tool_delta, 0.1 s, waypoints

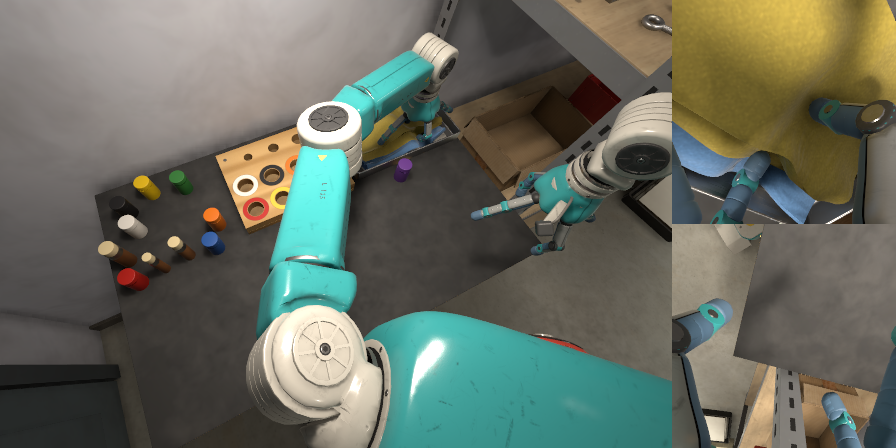R 344 471 222, 0 100 1, 0 -1 100, 92, tips 0 -53 123, 96 0 108, 0 52 123, -96 0 109. L 221 623 540, 11 99 7, -44 -1 90, 42, tips 0 32 123, 96 0 108, 0 -24 122, -98 0 106. Base. Camera 642, 3 91 40, 100 -4 0

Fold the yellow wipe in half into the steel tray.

R500500500500500500499t500500500i500500500m500500500r500500500 L501499503501500500510t500501500i502500498m500491502r500500500 B500500500
